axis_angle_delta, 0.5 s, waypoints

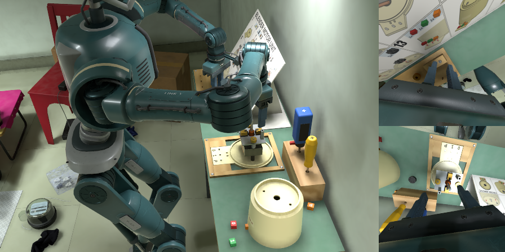R 436 -95 980, 0 1 -100, -37 93 1, 73. L 374 268 852, 0 1 -100, -72 -69 0, 25. Base. Camera 217 -1039 1734, 2 78 -63, 99 -8 -7

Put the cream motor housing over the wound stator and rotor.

right position: 0.0 -6.8 -0.4; rotation: -0.01 0.00 1.00 39.2; gripper: 7.6
left position: 0.0 0.0 0.0
base: 0.0 0.0 0.0
